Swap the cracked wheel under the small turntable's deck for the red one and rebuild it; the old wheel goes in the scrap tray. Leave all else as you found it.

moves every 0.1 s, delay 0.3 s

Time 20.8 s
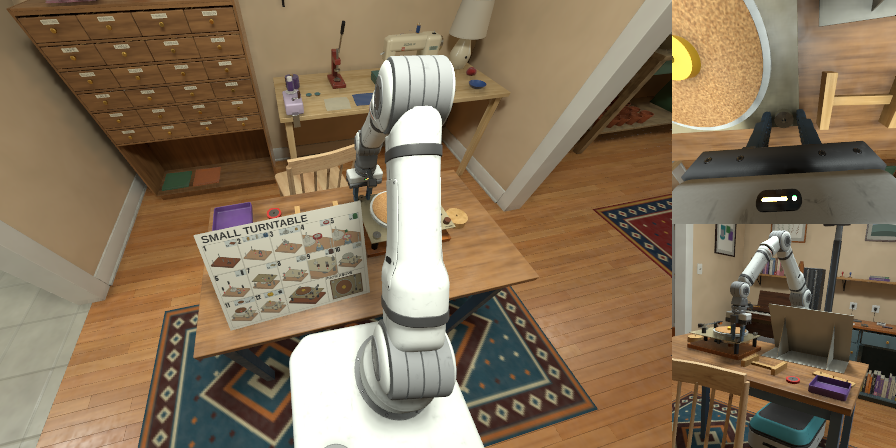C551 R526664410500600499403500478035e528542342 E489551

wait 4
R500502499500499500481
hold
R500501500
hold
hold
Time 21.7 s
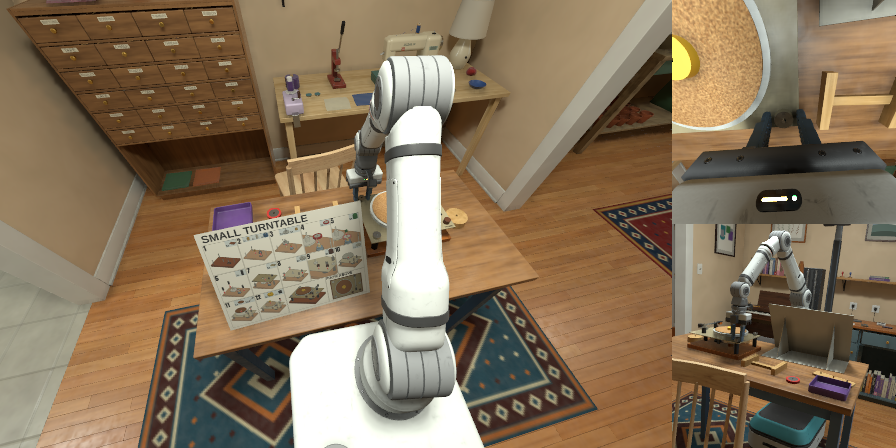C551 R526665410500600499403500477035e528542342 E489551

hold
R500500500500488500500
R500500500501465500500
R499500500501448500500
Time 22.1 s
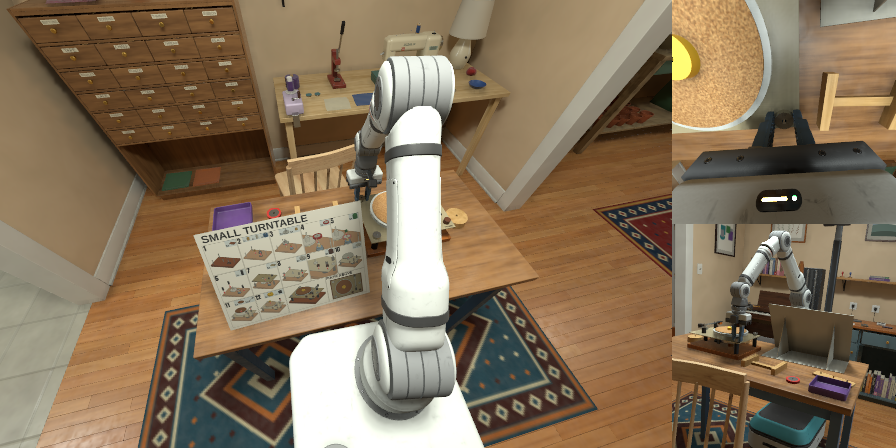C551 R526665409500600499403500477026e528542342 E489551

R499500500500442500500
R499500500500442500500
R499500500500442500500
R498500499500442500500
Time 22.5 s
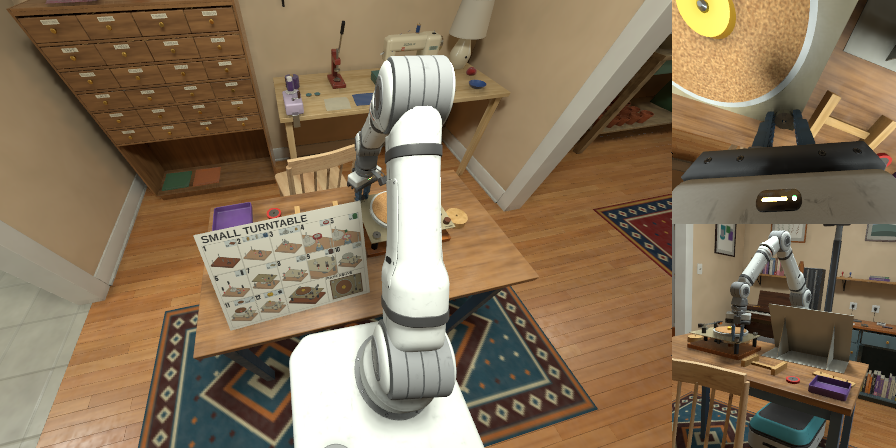C551 R526665410500600499435499424026e528542342 E489551

R498500499500441500500
R498500499500441500500
R498500498500442500500
R498500498500442500500
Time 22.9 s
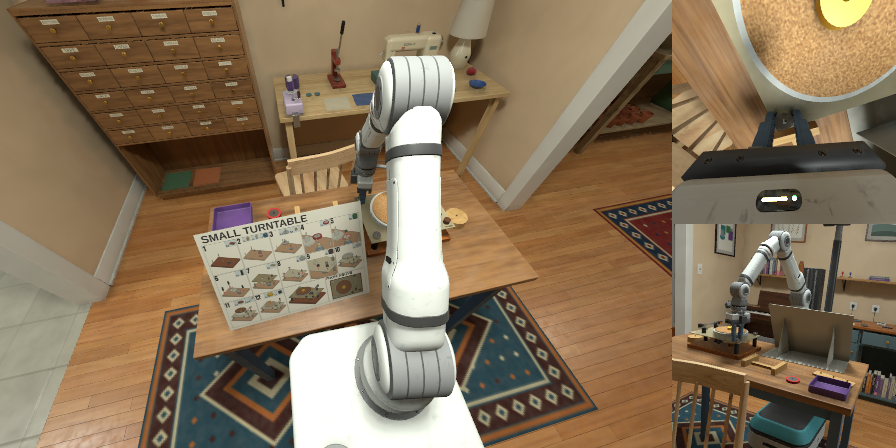C551 R526665410500600499514499401026e528542342 E489551

R498500498500442500500
R499500497500441500500
R499500497499441500500
R499500497499442500500
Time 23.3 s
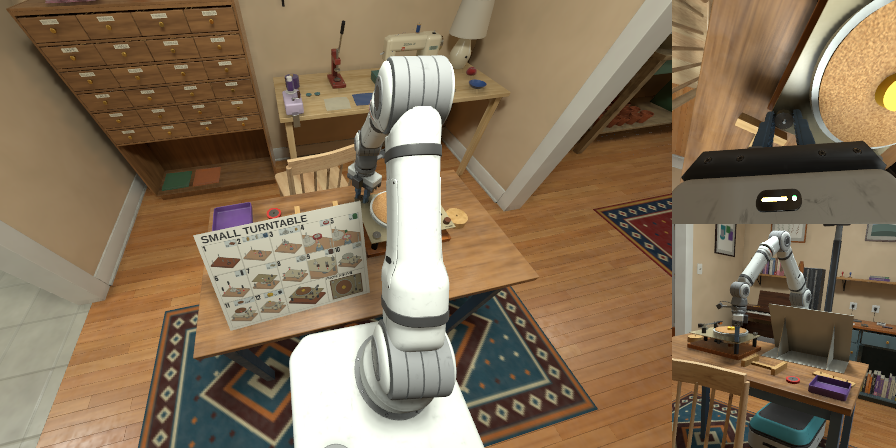C551 R526665410500600500577500436026e528542342 E489551

R500500497499442500500
R500500497499442500500
R500500497499442500500
R501500497499441499500
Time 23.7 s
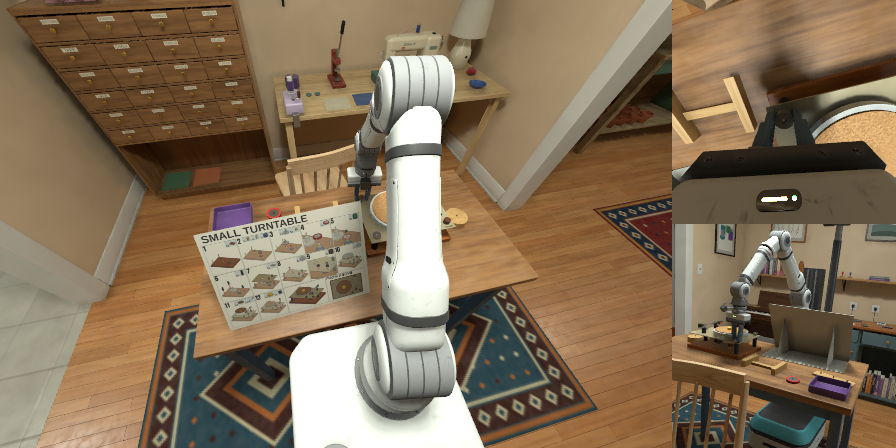C551 R526665410500600500599500515026e528542342 E489551

R501500497500441499500
R501500497500442499500
R502500498500442499500
R502500498500442499500
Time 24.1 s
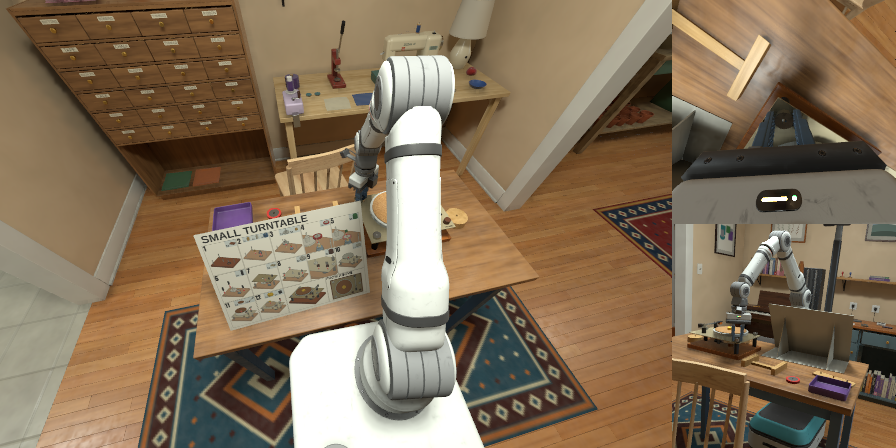C551 R525665410500600500555500584026e528542342 E489551

R502500498500441499500
R502500499500441499500
R502500499500442500500
R501500499500442500500
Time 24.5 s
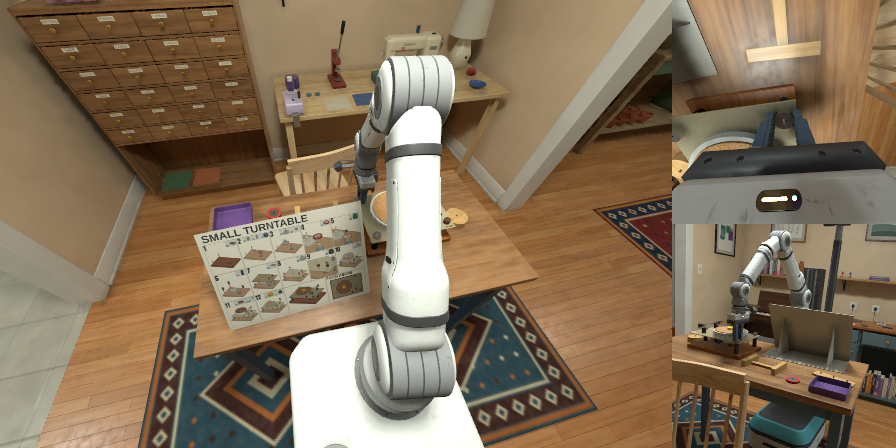C551 R525665410499600500474500597026e528542342 E489551

R501500500500442500500
R501500500500454500500
R501501500501476500500
hold
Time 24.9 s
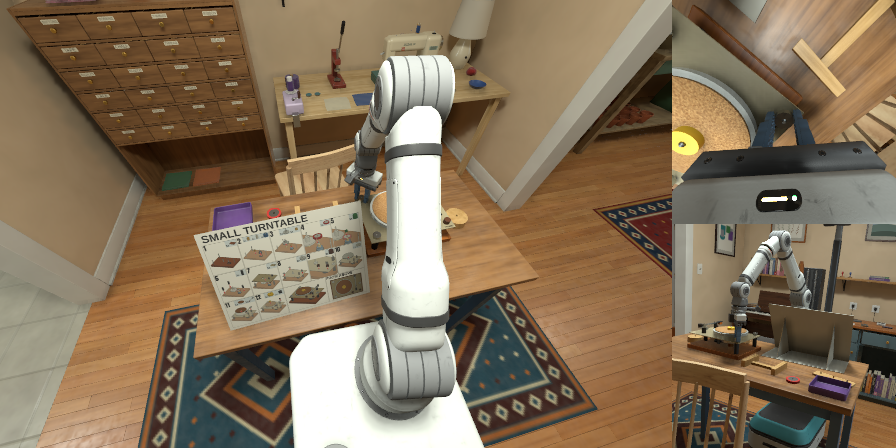C551 R525664409500600499406500535026e528542342 E489551

hold
hold
R500501500500501500510
R500501500500500500509
